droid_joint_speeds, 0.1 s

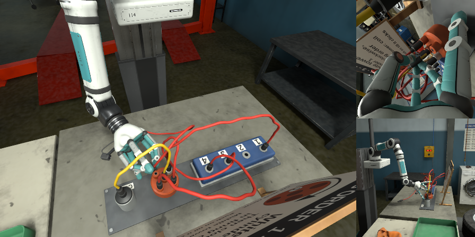R joints 29 68 98 -61 -59 -76, 690 -138 156, 83 39 -40, -42 91 0, 9, tips 0 -13 145, 100 -33 140, 8 9 144, -5 10 144, -95 -31 143. Torso joints 894. Base. Camera 930 -163 637, -61 26 -75, 36 93 2

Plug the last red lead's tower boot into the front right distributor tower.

[-0.04, 0.04, -0.03, 0.05, 0.01, -0.01, 1.00, 0.010, 0.003, -0.013, 0.000, 0.000, 0.000, 0.000, 0.000, 0.000, 0.000, 0.000, 0.000, 0.000, 0.000, 0.000, 0.000, 0.000, 0.000, 0.00]
